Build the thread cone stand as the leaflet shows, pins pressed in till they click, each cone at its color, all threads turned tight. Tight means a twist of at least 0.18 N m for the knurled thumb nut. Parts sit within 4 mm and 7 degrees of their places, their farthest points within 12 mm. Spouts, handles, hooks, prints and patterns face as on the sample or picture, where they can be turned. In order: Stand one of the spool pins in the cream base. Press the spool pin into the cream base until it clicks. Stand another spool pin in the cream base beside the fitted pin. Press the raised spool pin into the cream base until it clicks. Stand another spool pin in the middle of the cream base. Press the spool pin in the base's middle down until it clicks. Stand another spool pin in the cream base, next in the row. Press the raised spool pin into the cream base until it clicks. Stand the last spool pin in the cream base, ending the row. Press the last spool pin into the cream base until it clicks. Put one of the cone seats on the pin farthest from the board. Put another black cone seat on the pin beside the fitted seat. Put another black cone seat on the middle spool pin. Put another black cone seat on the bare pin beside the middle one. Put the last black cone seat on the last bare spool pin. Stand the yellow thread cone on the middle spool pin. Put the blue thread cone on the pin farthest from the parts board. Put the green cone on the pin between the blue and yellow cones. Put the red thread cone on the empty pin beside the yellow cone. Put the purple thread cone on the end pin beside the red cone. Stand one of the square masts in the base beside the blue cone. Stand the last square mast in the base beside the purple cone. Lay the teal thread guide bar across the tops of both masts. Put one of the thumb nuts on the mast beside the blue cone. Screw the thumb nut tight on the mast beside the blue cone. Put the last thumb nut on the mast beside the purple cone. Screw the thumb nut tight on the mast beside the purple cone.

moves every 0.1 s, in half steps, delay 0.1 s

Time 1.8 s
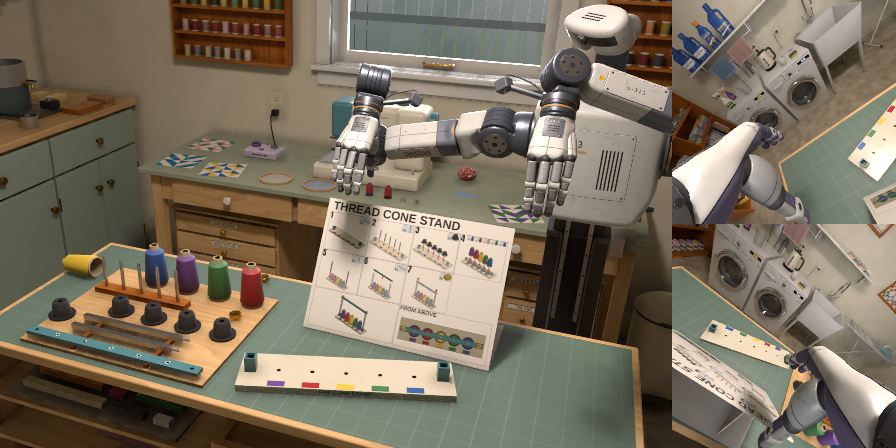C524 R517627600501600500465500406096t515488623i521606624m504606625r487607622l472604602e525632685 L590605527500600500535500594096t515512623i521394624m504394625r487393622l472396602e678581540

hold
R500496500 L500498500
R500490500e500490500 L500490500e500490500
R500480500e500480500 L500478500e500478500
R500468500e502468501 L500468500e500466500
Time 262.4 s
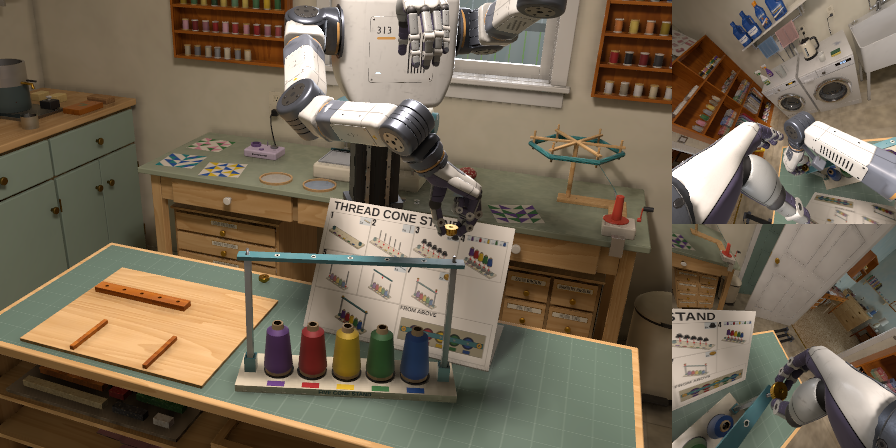C524 R556625531500600500596500526018t515529624i524563626m506560625r490543556l478542551e490584588 L535550554500600500484500599096t515512623i521394624m504394625r487393622l472396602e605526609

R501536498t502513497m500497499
R498520499t502511497i499490497
R500506500500500500500i499491498m500498500
hold
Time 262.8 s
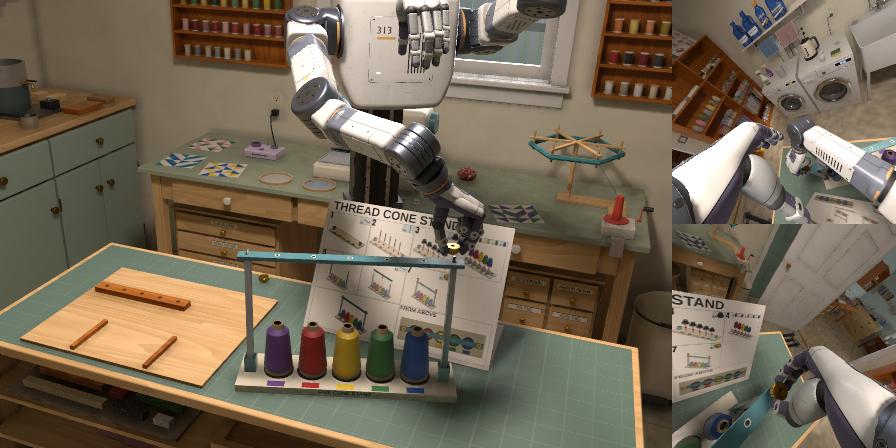C524 R557633531500600500594500533018t515528625i524563626m506560625r490543556l478542551e495584589 L534550554500600500484500599096t515512623i521394624m504394625r487393622l472396602e605526609

hold
R500500500
hold
hold
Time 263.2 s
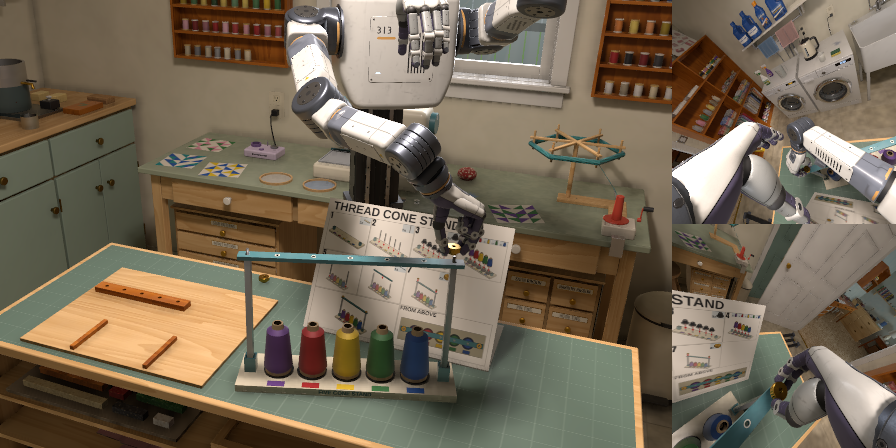C524 R557633531500600500594500534018t515529624i524563626m506561626r490543556l478542551e495584589 L535550554500600500484500599096t515512623i521394624m504394625r487393622l472396602e605526609

hold
R501500498501500498500
R502500497502500497500
R502500497500500496500
R502500497500500496500
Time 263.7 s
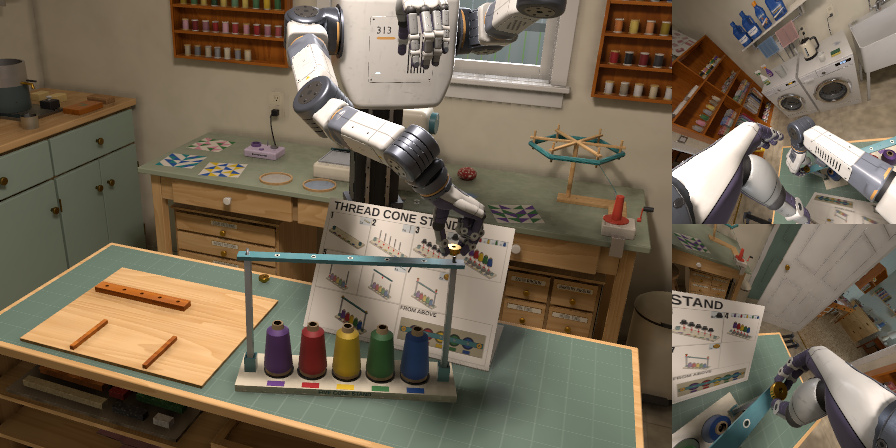C524 R558633530502600501594498533018t515529624i524563626m506561626r490543556l478542551e496583589 L534550554500600500484500599096t515512623i521394624m504394625r487393622l472396602e605526609

R501502498
R501504498
R500508500
R500510500
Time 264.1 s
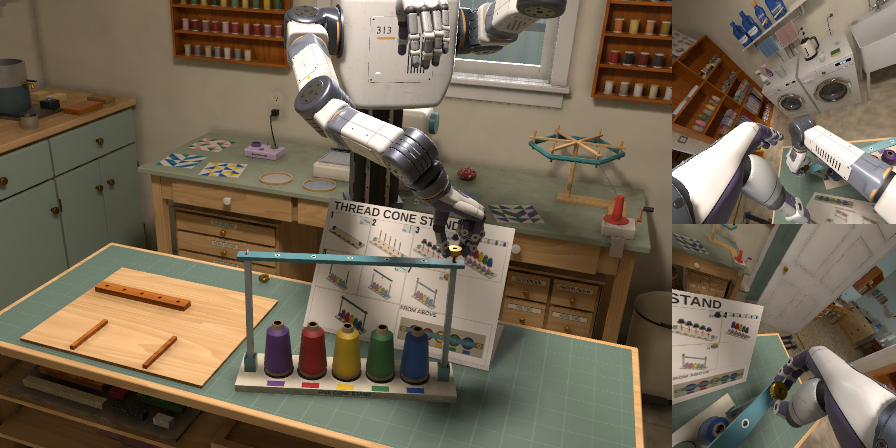C524 R558634530504600501594496533018t515529624i524563626m506561626r490543556l478542551e497583589 L534550554500600500484500599096t515512623i521394624m504394625r487393622l472396602e605526609

R500512500
R500512500t503510498i498491497
hold
R500502500
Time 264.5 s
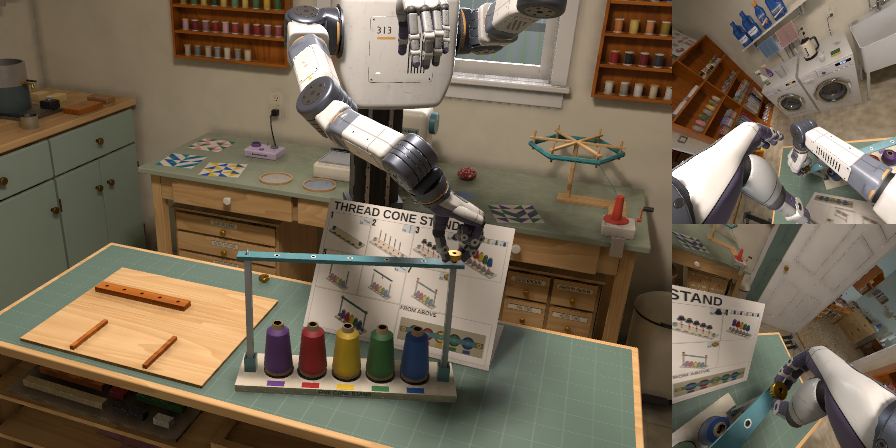C524 R558636530504600501594496533018t515528625i524563626m506561626r490543556l478542551e498584589 L535550554500600500484500599096t515512623i521394624m504394625r487393622l472396602e605526609

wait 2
R500502500499500502500t503512497i498491497m500497499
R500502500500500504500t503513497
R500502500500500504500
R500502500500504504500i499490497
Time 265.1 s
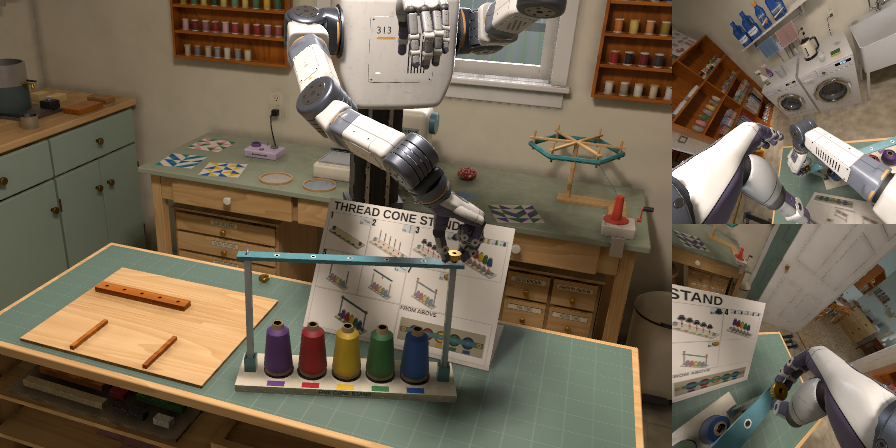C524 R558636530502600500594498533018t515528625i524563626m506560626r490543556l478542551e498583589 L534550554500600500484500599096t515512623i521394624m504394625r487393622l472396602e605526609

R500502500500524504500
R498502499499550502500t503511497i499491497m500498499
R495502497500574500500t503512497i498491497e409558515
R495502497501590498500t504514497i498490497m500497499
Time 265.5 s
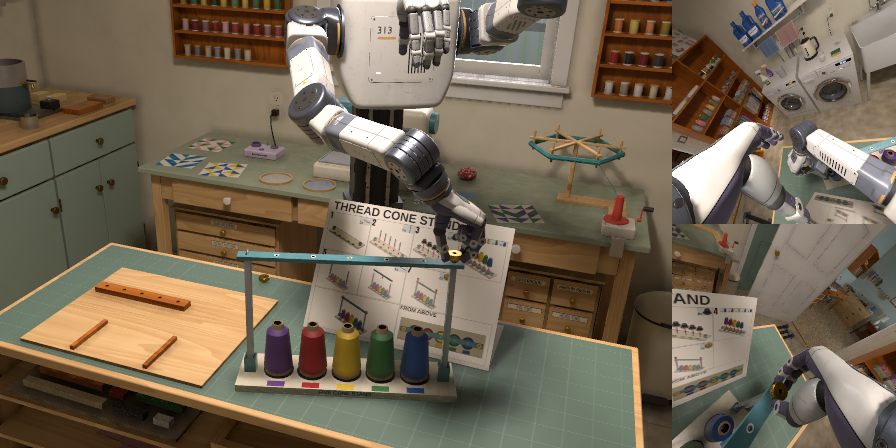C524 R558636530499600500599501516018t514528625i525562626m506560626r490543556l478542551e491589590 L535550554500600500484500599096t515512623i521394624m504394625r487393622l472396602e605526609

R496502500499594497500t504515496e434550524
R498502499498596499500m500496499
R500502500500598500500t504514496
R500502500500596500500t504513497m500497499
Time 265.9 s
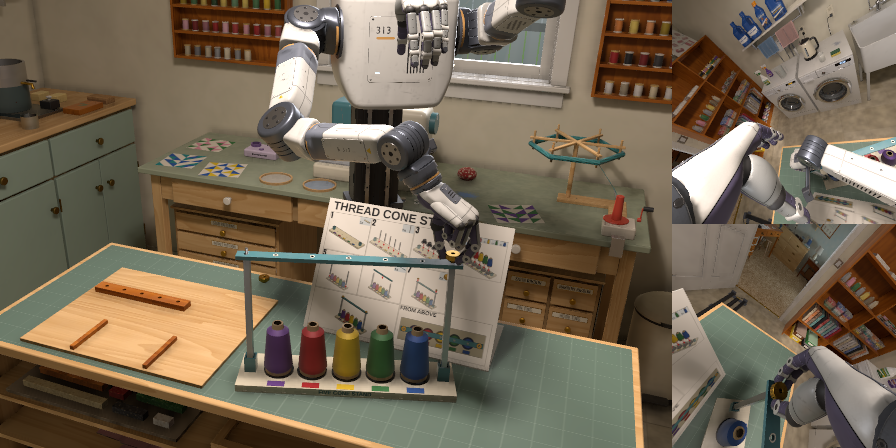C524 R557636529499600500587501450017t514529625i525562626m506560626r490543556l478542551e477599595 L534550554500600500484500599096t515512623i521394624m504394625r487393622l472396602e605526609

R498500499498578499500t504512497
R499500497498554499500i498491497
R498500499500540500500t504511497
R500500500500534500500t503510498i498492498m500498499
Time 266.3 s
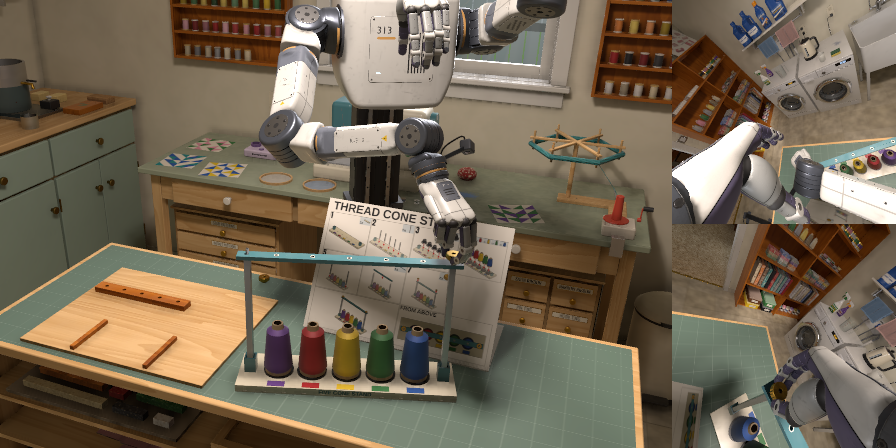C524 R557636529500600500547500412018t514528625i525562626m507560626r490543556l478542551e478603597 L535550554500600500484500599096t515512623i521394624m504394625r487393622l472396602e605526609

R500500500499532502500
R500500500499534502500
R499502502502554501500
R499502502502580501500
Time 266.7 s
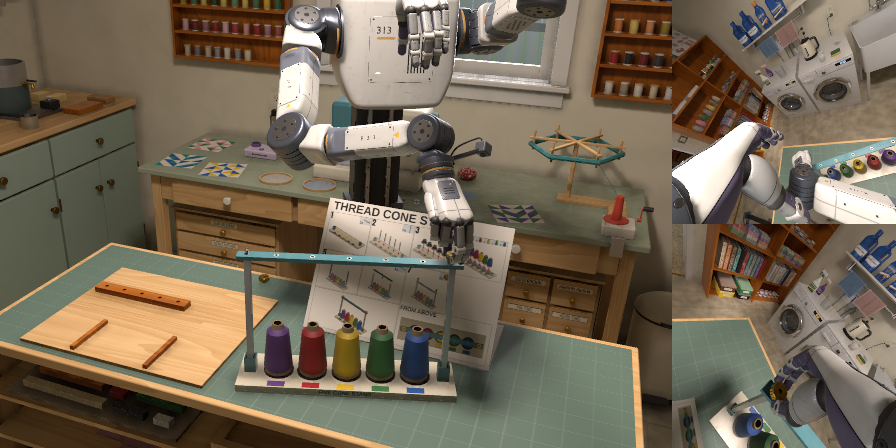C524 R557636529500600500523500403018t514528625i524562626m507560626r490543556l478542551e482605598 L534550554500600500484500599096t515512623i521394624m504394625r487393622l472396602e605526609

R501502503500594500500
R502502501500600500500e592480502
R503504502502602501500e589448488
R502504504502600501500e585422479
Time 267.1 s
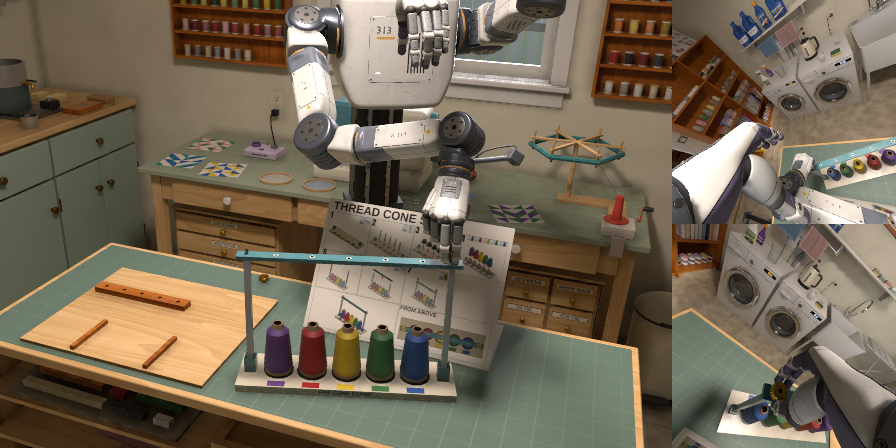C524 R556636530501600500459500409018t514528625i524562626m507560626r490543556l478542551e498604599 L534550554500600500484500599096t515512623i521394624m504394625r487393622l472396602e605526609

R499502502501588503500e576418485
R498502499501566503500t504509498i498493498e569432497
R498502499500538500500t502504499i499497499m500499500
Rt500499500i500501500m500501500e511482498
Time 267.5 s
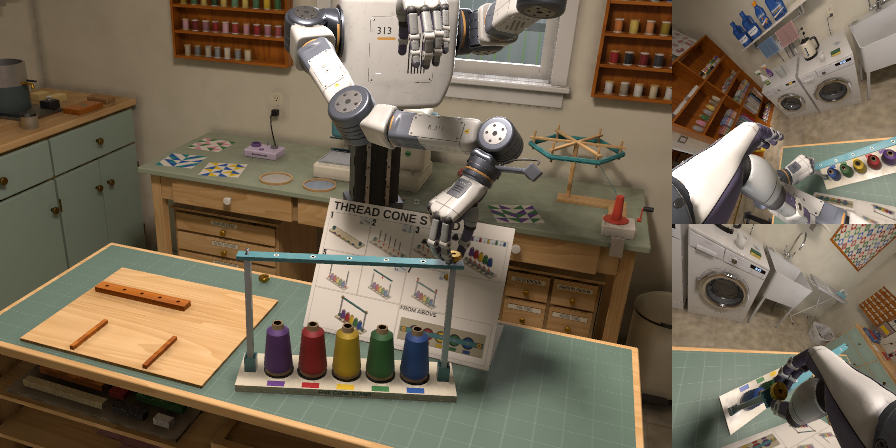C524 R557636530500600500413500451018t514528625i524562626m507560626r490543556l478542551e514588596 L535550554500600500484500599096t515512623i521394624m504394625r487393622l472396602e605527609

R501502498500498500500t500498500i500503500m500503500
R505502496500494500500t500496500i500504500m500505500
R507500497500476500500t500494500i500508500m500509500r500498502l500499501e474494485
R506498499500450500500t501497500i500505500r500499504l501497503e431492470
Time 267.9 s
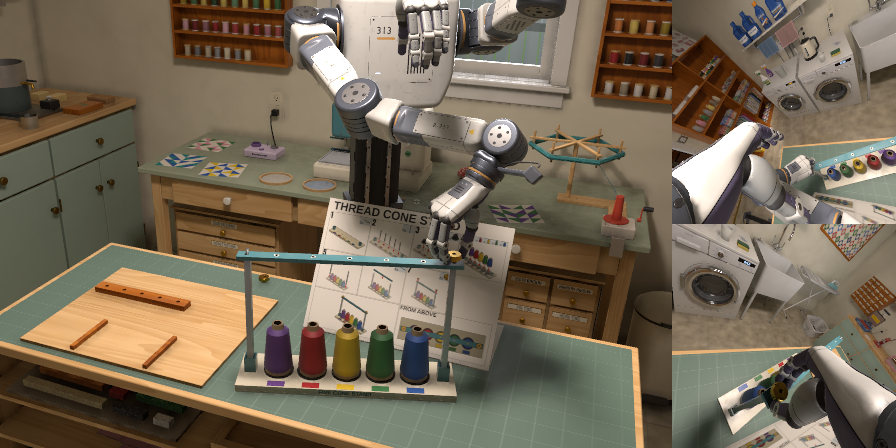C524 R557636530500600500411500454024t514525625i524565626m507563626r490543556l478542551e516586595 L534550554500600500484500599096t515512623i521394624m504394625r487393622l472396602e605526609

R498500499500424500500t501500500r500499503l500499503
R496502502501404498500m500501500r500499506l501499505e380506472
R496500502501394498500
R497498501500388500500r500500504l500500503
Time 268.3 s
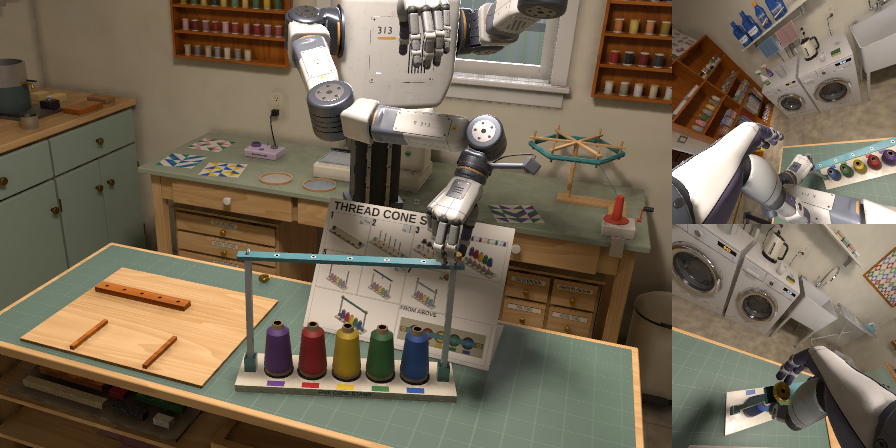C524 R558636530500600500445500416032t515523625i524570626m507570626r490541561l478540555e497586590 L535551554500600500484500599096t515512623i521394624m504394625r487393622l472396602e605526609

R499500502500390500500r500500502l500500502
R502500501500390500500r500500502
R501498498501396498500
R499496497499406497500
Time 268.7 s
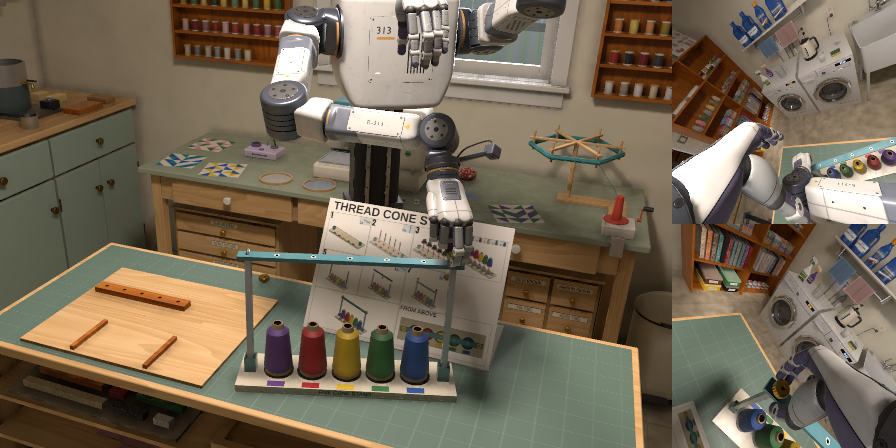C524 R557637530499600500524501403032t515523625i524570626m507570626r490540565l478540559e475585589 L534550554500600500484500599096t515512623i521394624m504394625r487393622l472396602e605526609

R499496494499412497500l501499501
R500496496499416497500
R502496497499420497500
R502498497500420500500
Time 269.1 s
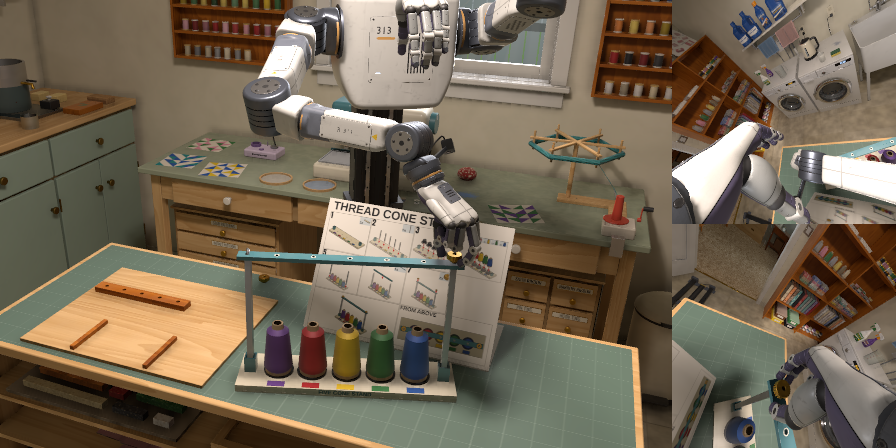C524 R557636530499600500579501439032t515523625i524570626m507570626r490540566l479539560e469584589 L534550554500600500484500599096t515512623i521394624m504394625r487393622l472396602e605526609

R501500498500418500500
R501500498500418500500
R501502498500426500500
R501500498500436500500t500504500i500495500m500497500
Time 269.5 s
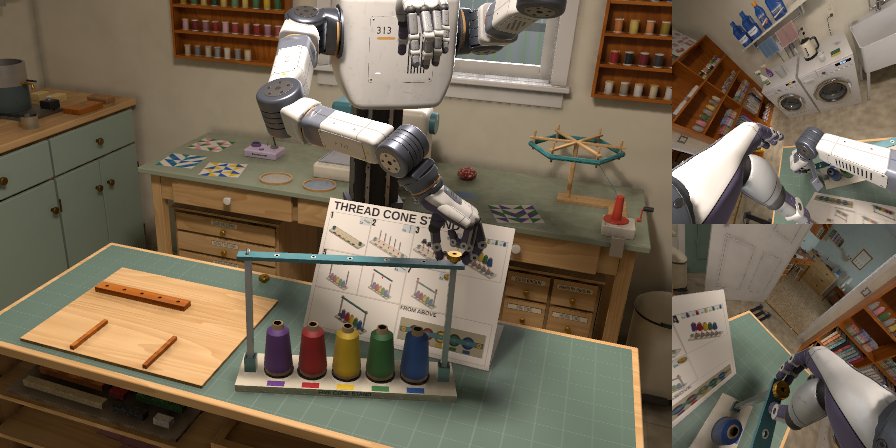C524 R557636530499600500600501494032t515523625i524570626m507570626r490540566l479539560e478584588 L534550554500600500484500599096t515512623i521394624m504394625r487393622l472396602e605526609

R500498500498460499500t500507500i500493500m500494500
Ri500493500
R497502501500502500500i499494499m500494499
R497500501500506500500t500505499m499498499
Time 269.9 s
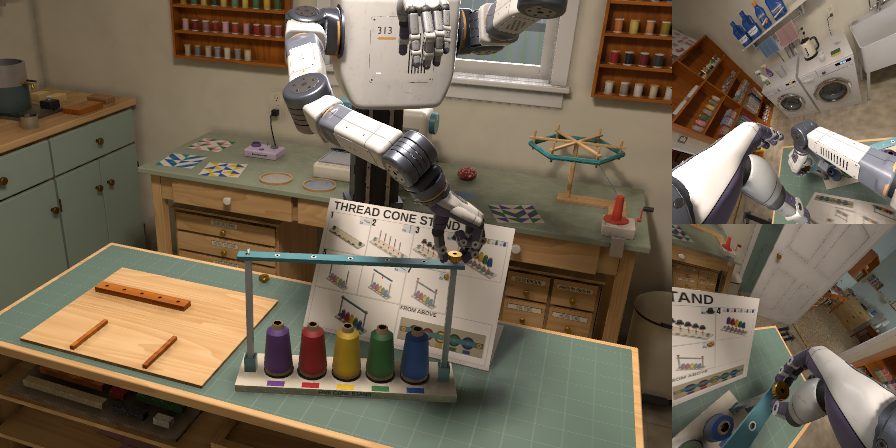C524 R558636530500600500597500524022t515528625i524565626m507565626r490540566l479539560e490581587 L535550554500600500484500599096t515512623i521394624m504394625r487393622l472396602e605526609

R498502499499524502500t501512496i499494498m499496498r500500498l500501498
R498502499500548500500t502518494i499492497m499494497r500500497l501500497e432512501
R500500500500566500500t503518494i499491497m500492497r500500497l501500497
R499500502500574500500i498491497m500491497r500500497l501500497
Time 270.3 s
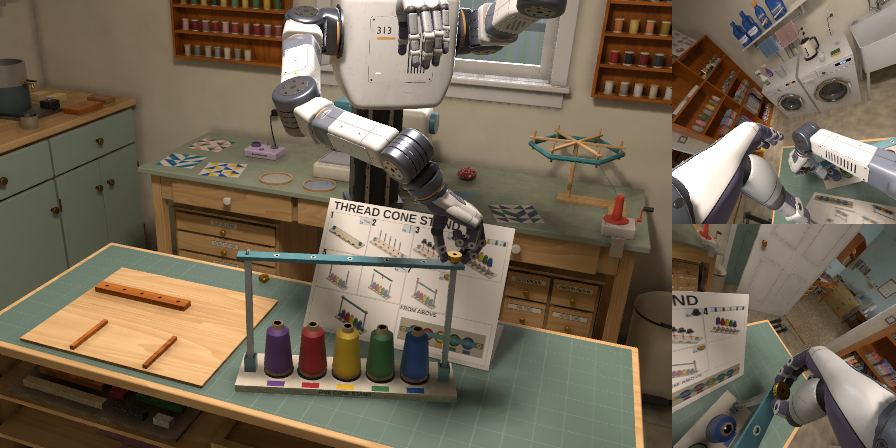C524 R557636530500600500600500506018t514530624i524562625m506565625r490540564l479539558e482583588 L535550554500600500484500599096t515512623i521394624m504394625r487393622l472396602e605526609

R501500503501578498500t503511497i499494498m500494498r500500497
R501500503501580498500r500500497l500500498
R502500501500580500500t503514496i499493498m500493497r500500497l500500498e476500504
R502500501500580500500t503516495i498492498m500492497l500500498
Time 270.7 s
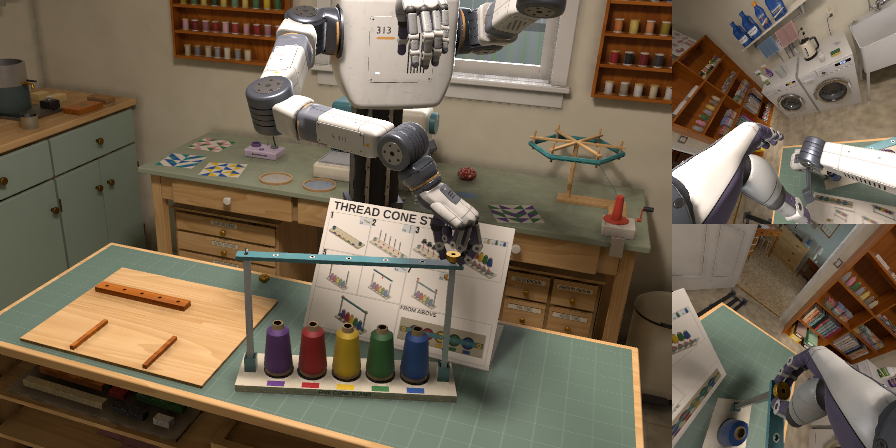C524 R557636530500600500588500452018t514530624i524562625m506564625r490540561l479539555e470583589 L534550554500600500484500599096t515512623i521394624m504394625r487393622l472396602e605526609

R503500499500586500500t503517495i498491498r500501497l500501498
R501500498500590500500
R501500498500598500500m499492497l500501499
R501500498500606500500r500501499l500501499e573506497
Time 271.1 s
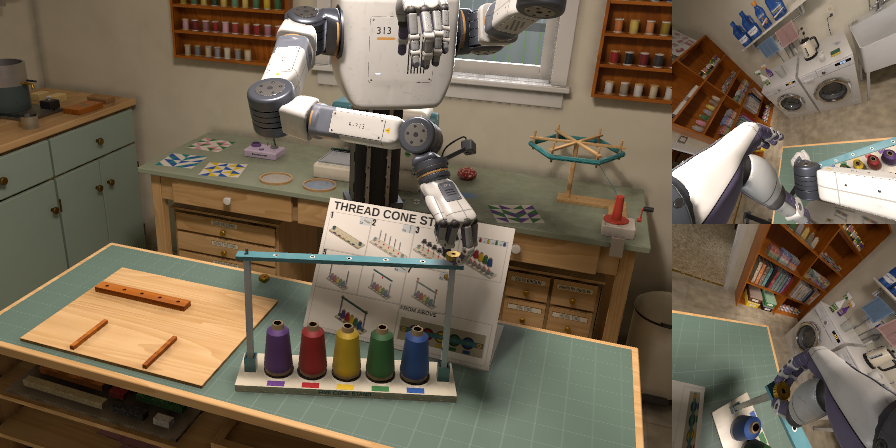C524 R557636530500600500543500409018t514530624i524562626m507564625r490541557l479540552e472585589 L534550554500600500484500599096t515512623i521394624m504394625r487393622l472396602e605527609

R501500498500610500500
R501500498500612500500
R502500501502612501500r499501499l500501499
R502500501503608502500e624472514
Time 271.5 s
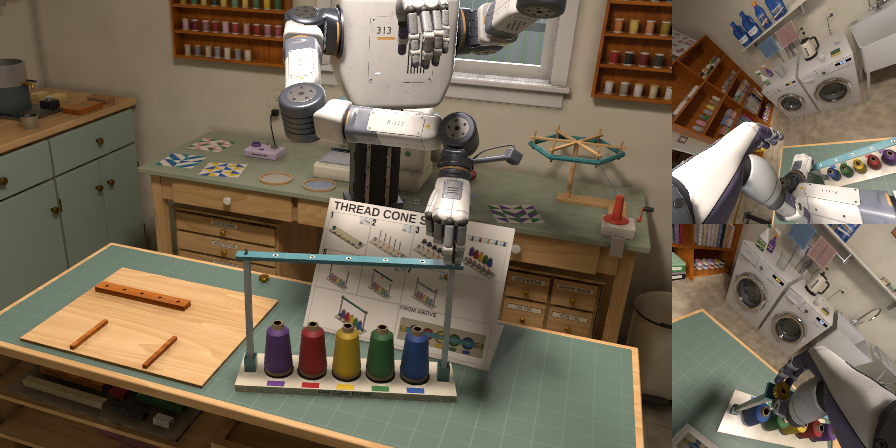C524 R557636530501600500466500406018t514530624i524562626m506564625r490541557l478541551e489587589 L534550554500600500484500599096t515512623i521394624m504394625r487393622l472396602e605526609

R501500503503594502500e613450514
R499500502501574503500r500501500e596452517
R499500502499544502500t502508498i499496499m500496499
Rt500499500i500501500m500501500r500499500
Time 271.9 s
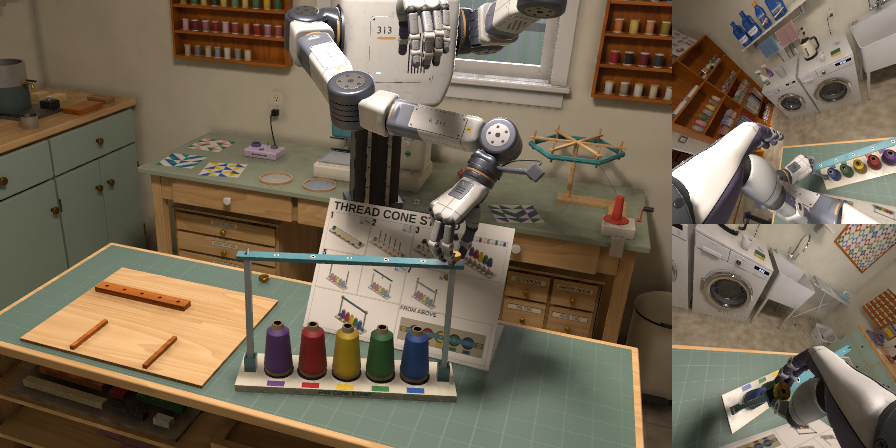C524 R558636530500600500414500449018t514530624i524562626m506564625r490542556l478542551e513579592 L535550554500600500484500599096t515512623i521394624m504394625r487393622l472396602e605526609

Rt500498500i500502500m500502500r500499500
R498500499t500496500i500504500m500504500
Rt501495500i500509500m500506500r500499502l500499501
Rt501495500i500506500m500503500r500499506l500499503
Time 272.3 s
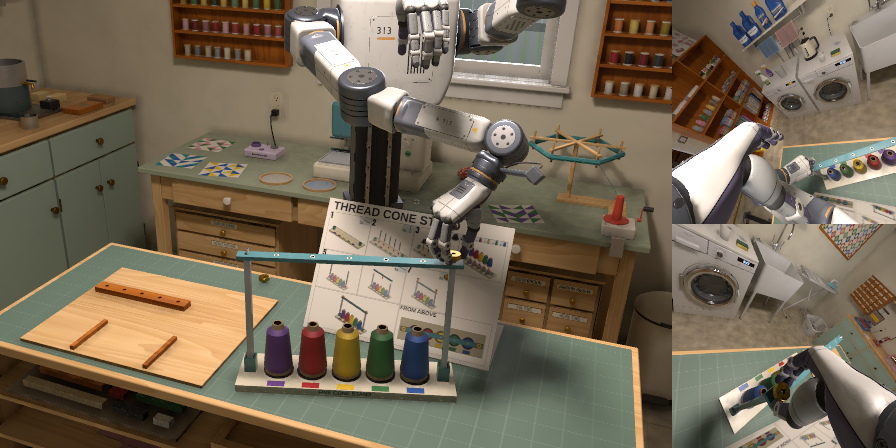C524 R557636530500600500410500456024t514527624i524564626m506567625r490542556l478542550e516579593 L534550554500600500484500599096t515512623i521394624m504394625r487393622l472396602e605526609

Rt501498500l501498506
Rl501499504
Rt500501500r500500502
R498500503r500500502l500500502e493492496
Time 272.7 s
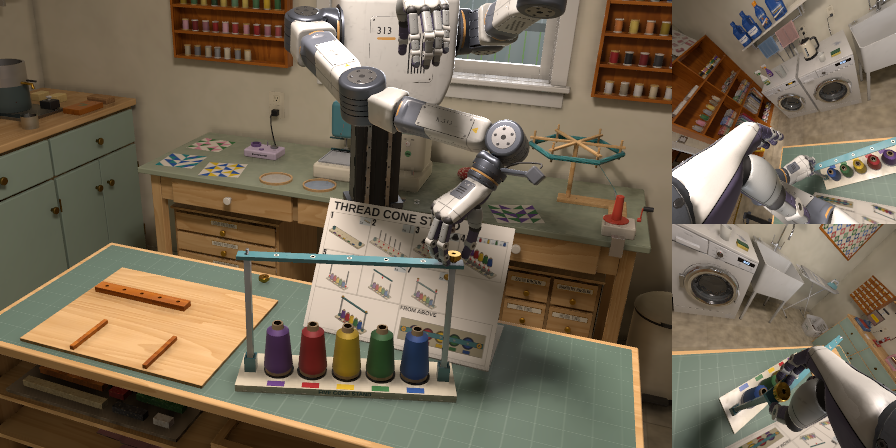C524 R558636530500600500410500455032t515523624i524570626m506570625r490541562l478540556e516578593 L535550554500600500484500599096t515512623i521394624m504394625r487393622l472396602e605526609

R495500504500494500500r500500502e480490490
R496500502500472500500r500500502e454492479
R499500502500448500500r500500502l500500502
R497500501502426501500
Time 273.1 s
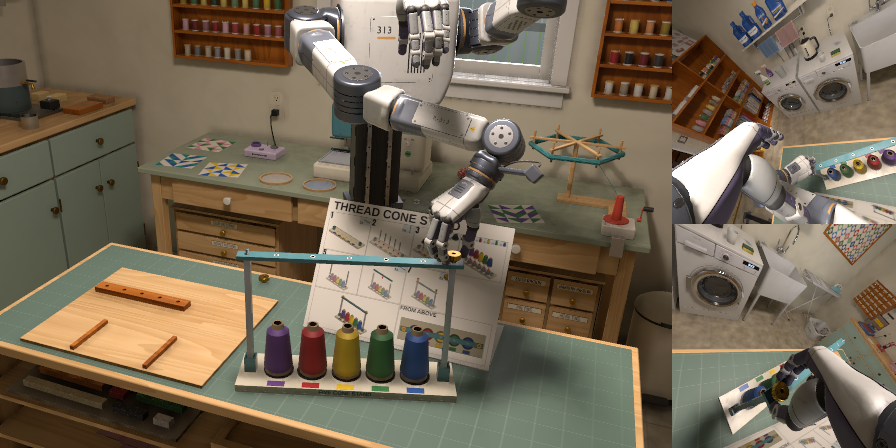C524 R557636530500600499415500448031t515524624i524570626m506570625r490541564l478540557e511577591 L535550554500600500484500599096t515512623i521394624m504394625r487393622l472396602e605526609

R497500501503410499500
R497500501501404498500l501499501
R499500502500400500500
R500498500500400500500
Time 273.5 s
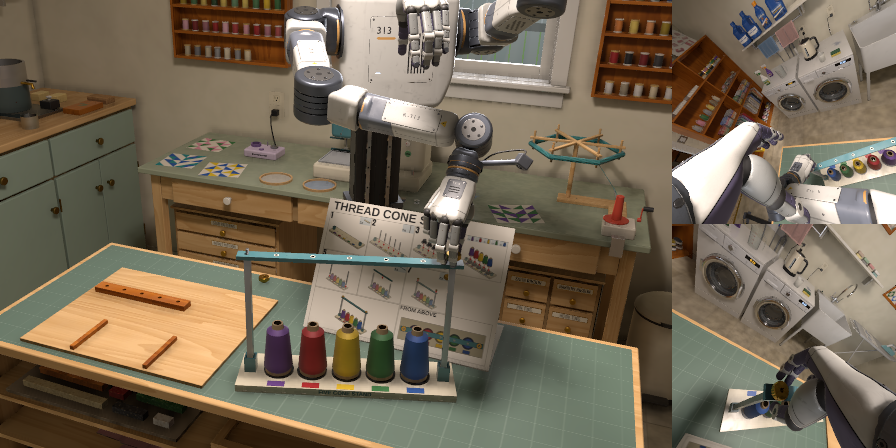C524 R557636531500600500461500408031t515524624i524570626m506570625r490541566l478540559e490577586 L534550554500600500484500599096t515512623i521394624m504394625r487393622l472396602e605526609

R500498500501402498500e413490501
R500500500501402498500
R501500498499404497500e442488505
R499500497499414497500
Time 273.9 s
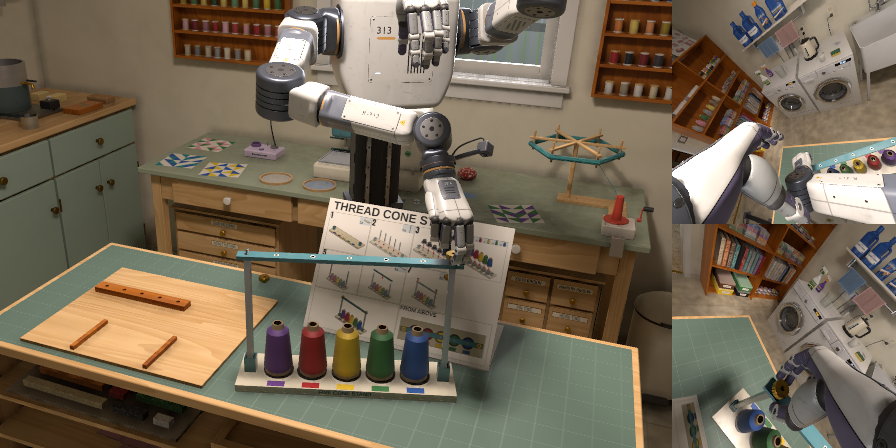C524 R557636531499600500533501406031t515524624i524570626m506570625r490541566l479539560e473575586 L534550554500600500484500599096t515512623i521394624m504394625r487393622l472396602e605526609

R498498496501424498500
R499498497501428498500
R500500496500430500500
R502502497498428499500
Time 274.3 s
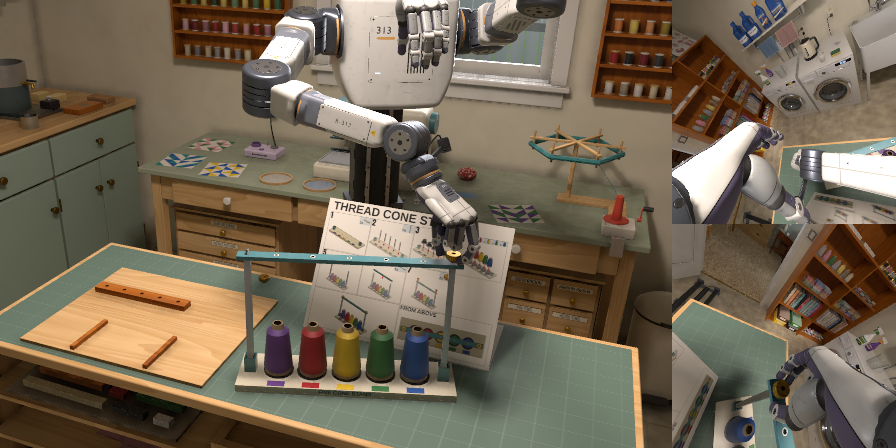C524 R556636531500600500581501441031t515524624i524570626m506570625r490541566l479539560e468574587 L534550554500600500484500599096t515512623i521394624m504394625r487393622l472396602e605526609

R501502498501434498500
R500500500500444500500t500501500i500497499m500499500
R502500501498462499500t500505500i500493499m500495500
hold
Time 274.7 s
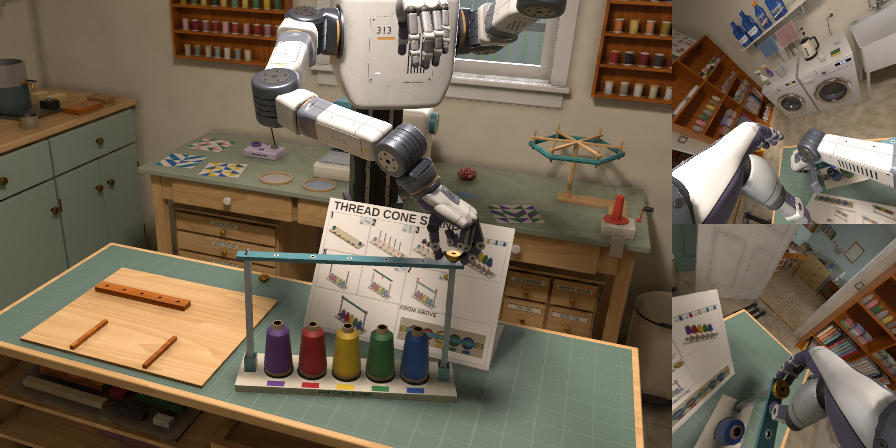C524 R557636530500600500599500484031t515524624i524569626m506570625r490541566l479539560e474579587 L534551554500600500484500599096t515512623i521394624m504394625r487393622l472396602e605526609

R499500502500500500500t500505500i500496500m500495500
R497500501501506503500t500504500i499501500m500495500
R498500499500520500500t500501500i499500500m500499500
R500500500500540500500t501507498i499496499m500497498r500500499l500500499e469484499
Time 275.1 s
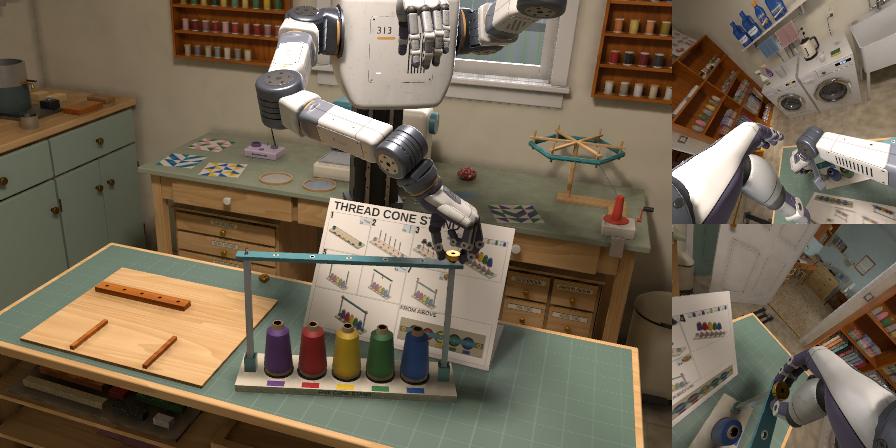C524 R557636531500600500599500489021t515528625i524565625m506564626r490541566l479539560e475579587 L535550554500600500484500599096t515512623i521394624m504394625r487393622l472396602e605526609

R500500500500556500500t502512496i499494498m500495497r500500497l501500497
R500500500500566500500
R499500502500572500500t502512497i499494499m500494498r500500497l501500497e482502502
R502498501500574500500r500500497
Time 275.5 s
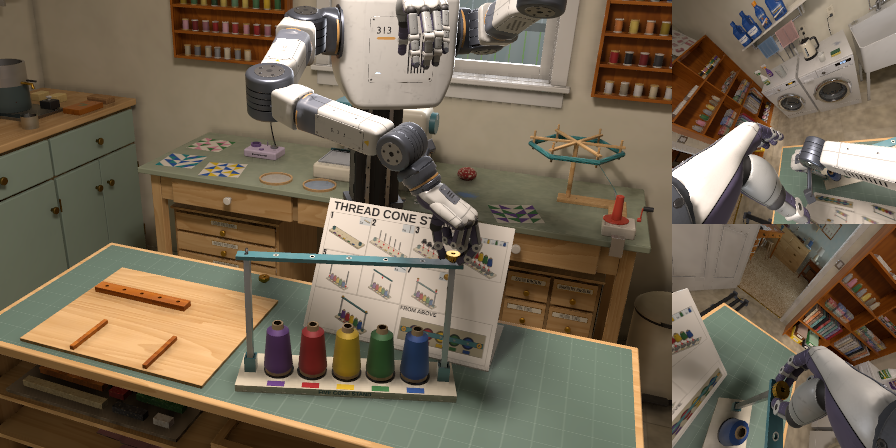C524 R557636530500600500588500453019t515530624i523564625m506564625r490540563l479539557e469575587 L534551554500600500484500599096t515512623i521394624m504394625r487393622l472396602e605526609

R501498498500578500500t502513497i499492499m500493498l500500498
R501500498500582500500t502514496i499492498m499492497r500500497l500500498
R503500499500590500500t502515496l500500498
R503500499500596500500t502516495r500501497l500501498
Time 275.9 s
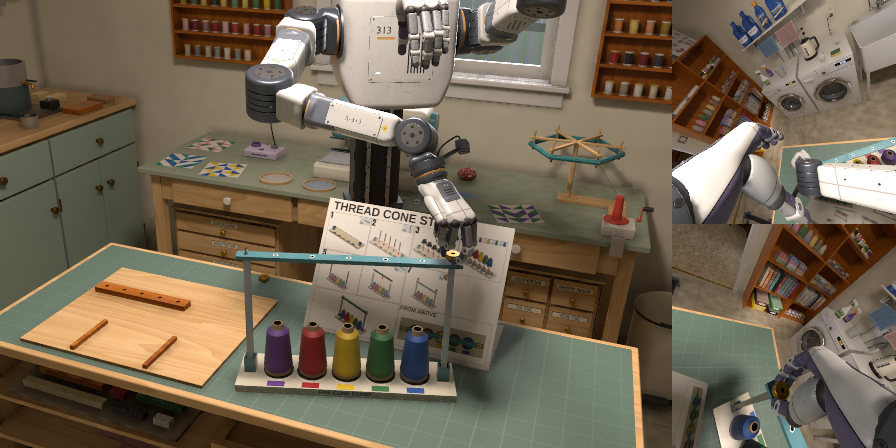C524 R557636531500600500549501413019t515529624i524564626m506564625r490540560l479539555e470577587 L534550554500600500484500599096t515512623i521394624m504394625r487393622l472396602e605526609

R504500498500598500500m500492497l500501498
R502500497500598500500
R503500499500598500500t503516495i499492497r500501499l500501499e597506505
R503500499501598503500
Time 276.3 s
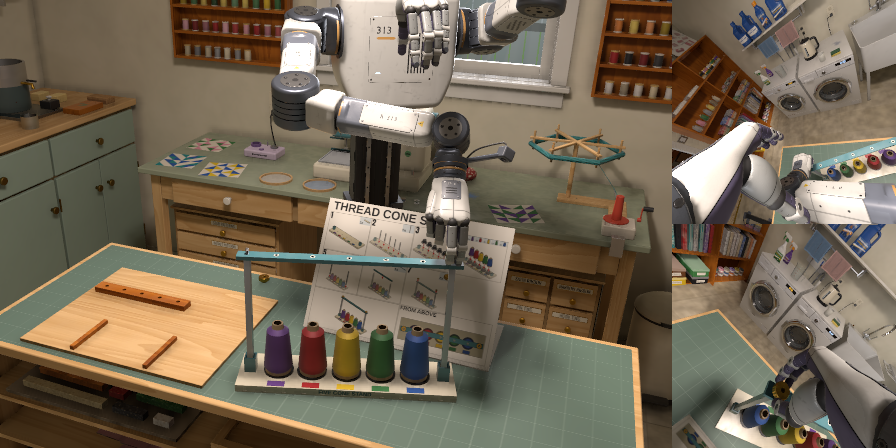C524 R557636530501600500481500402019t514530624i524563625m506564625r490541557l479540552e484580587 L534550554500600500484500599096t515512623i521394624m504394625r487393622l472396602e605526609

R502500501502598501500e614486515
R502500501502590501500r499501499l500501499
R500498500502572501500
R502500501500546500500t502509498i499496499m500495498
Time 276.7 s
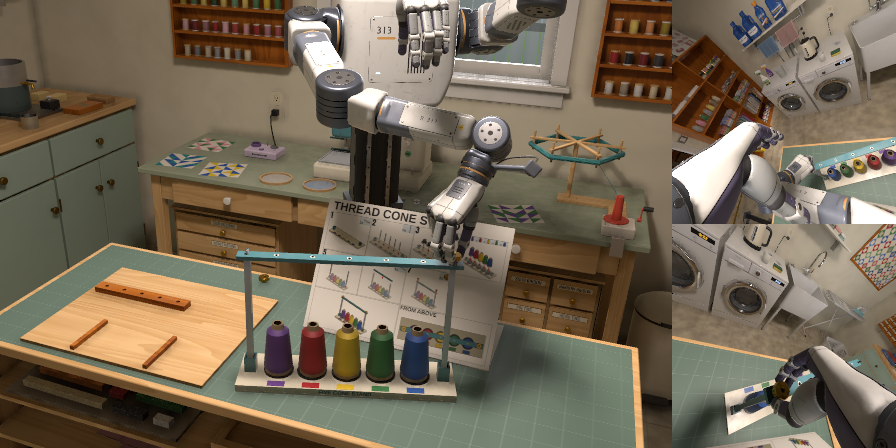C524 R558636530500600500422500437019t514530624i524563625m506564625r490542557l478541551e507579590 L535550554500600500484500599096t515512623i521394624m504394625r487393622l472396602e605526609

Rt500501500i500499500m500499500r501499501l500499501
R499500502500500500500t500498500i500502500m500502500
R497500501t500496500i500504500m500504500
R497500501500484500500i500504500m500504500e477496488
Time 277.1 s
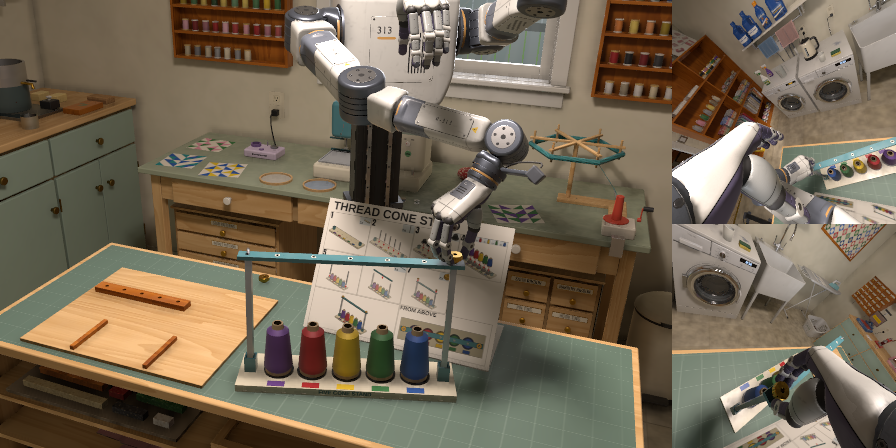C524 R558636530500600500411500454022t514528624i524564625m506565625r491542557l478541552e515578593 L535550554500600500484500599096t515512623i521394624m504394625r487393622l472396602e605526609

R500500500500464500500m500503500
R500500500500440500500t500499500i500502500m500502500r500499502l501500502
R497502501500420500500t501499500r499499504
R497500501500408500500l501499505e395494477
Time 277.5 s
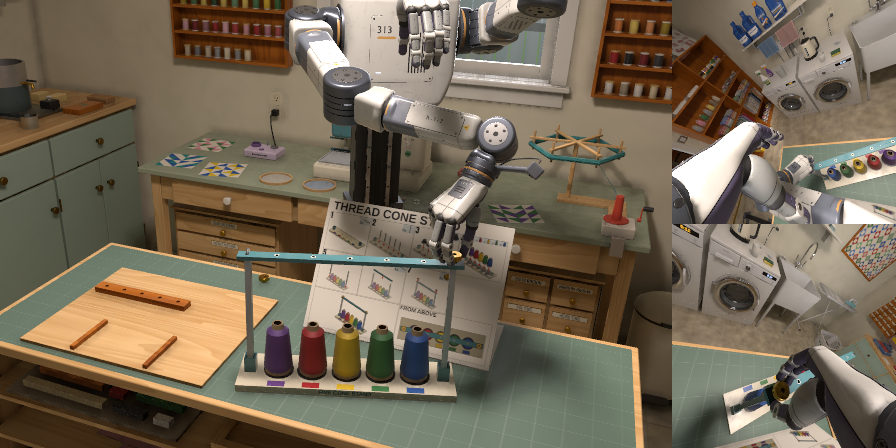C524 R558636530500600500426500433029t514525624i524569625m506569625r491541558l478541552e505578589 L535550554500600500484500599096t515512623i521394624m504394625r487393622l472396602e605526608

R497500501500404500500r499501505l500499503
R499500502500404500500t500499500l500500503
R500498500500402500500r500500503l500500502e412486496
R501498498501404498500
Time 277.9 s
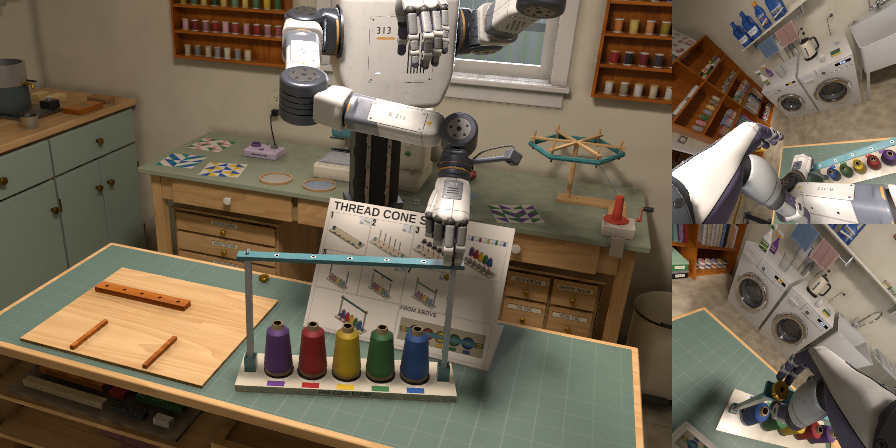C524 R557637530499600500487500401030t515524624i524569625m506570625r490541563l478540557e484577586 L534551554500600500484500599096t515512623i521394624m504394625r487393622l472396602e605526609

R501498498501404498500r500500501l500500501
R500500500501408498500r500500501l500500501e453488503
R499498497499418497500e471482500
R499498494499426497500
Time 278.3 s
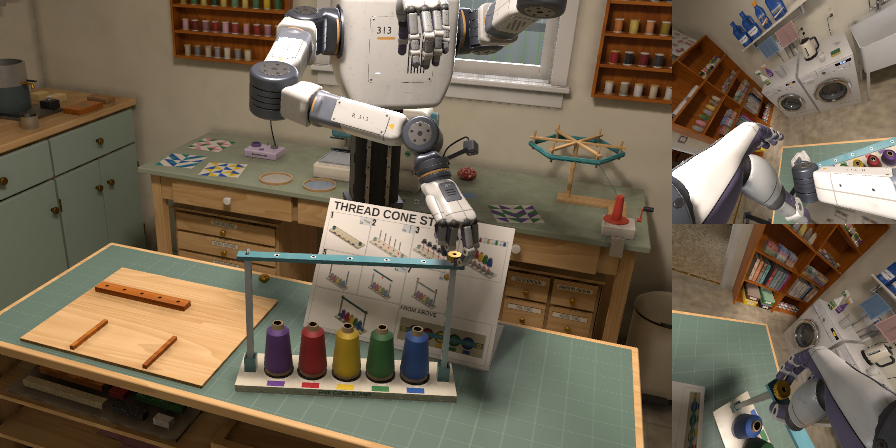C524 R557637531499600500555501416030t515524624i524569625m506570625r490541565l478540559e470574586 L534551554500600500484500599096t515512623i521394624m504394625r487393622l472396602e605527609

R500498496501428498500l501499501
R501500498500432500500
R501500498498432499500
R500500500500438500500
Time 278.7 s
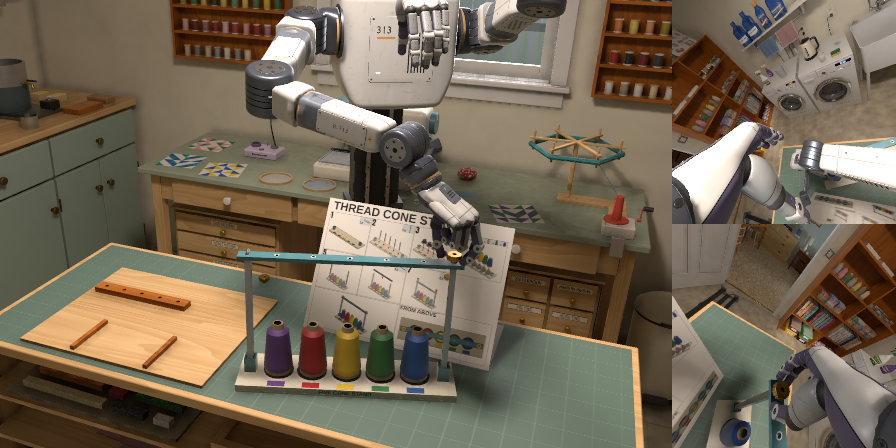C524 R557636530500600500589500455030t515524624i524569625m506570625r490541566l479539560e470575587 L534550554500600500484500599096t515512623i521394624m504394625r487393622l472396602e605526608

R500500500500448500500t500505500i500496500m500495500
R502500501500470500500i500495500
Ri500495500m500495500
R498500499500502500500t500504500i500495500m500495500
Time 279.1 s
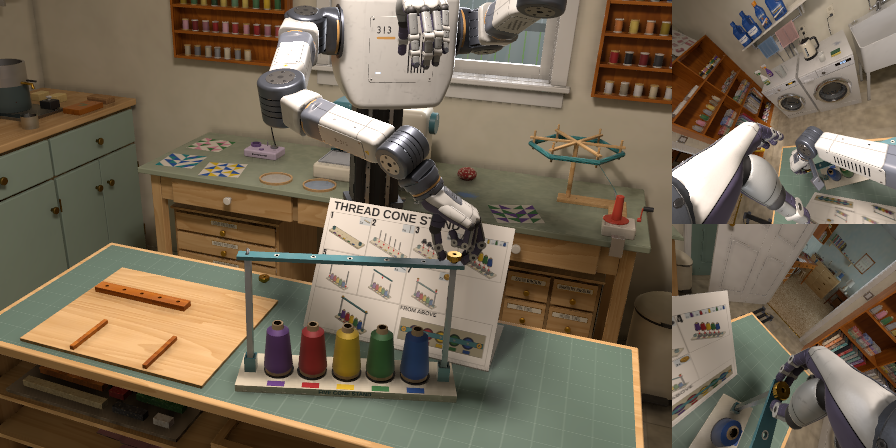C524 R557636530500600500600500490024t515527624i524566625m506566625r490541566l479539560e476579587 L535551554500600500484500599096t515512623i521394624m504394625r487393622l472396602e605526608

R498500499500508500500t500502500i500499500m500499500
R498500499500526500500t501508498i499497499m500497498r500500499l500500498
R498500499499546502500t501514496i499495498m500494497r500500497e465480499
R500500500500560500500t502515496i499494498m500493497l501500497
